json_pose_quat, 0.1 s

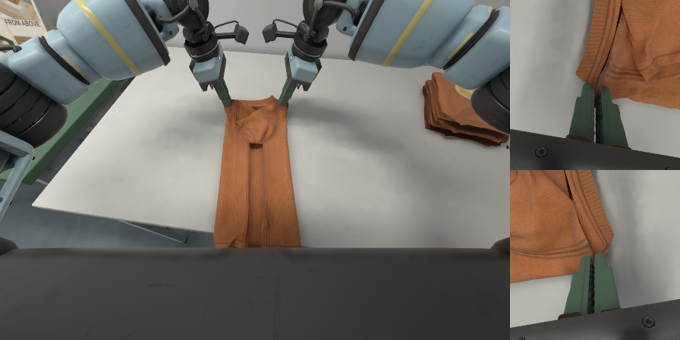R 619 -79 854, 1 24 -97, 100 -1 1, 3. L 618 78 851, 0 -23 -97, -100 1 0, 4. Base. Head 0 60. Camera 217 0 1167, 50 0 -87, 0 -100 0
{"right": {"position": [0.619, -0.079, 0.854], "rotation": [0.079, -0.704, -0.700, -0.089], "gripper": 0.003}, "left": {"position": [0.618, 0.078, 0.851], "rotation": [0.082, 0.700, -0.705, 0.080], "gripper": 0.004}, "base": [0.000, 0.000, 0.000], "head": [0.000, 1.052]}

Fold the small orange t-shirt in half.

{"right": {"position": [0.612, -0.079, 0.865], "rotation": [0.054, -0.699, -0.703, -0.120], "gripper": 0.002}, "left": {"position": [0.612, 0.078, 0.863], "rotation": [0.055, 0.695, -0.708, 0.112], "gripper": 0.003}}
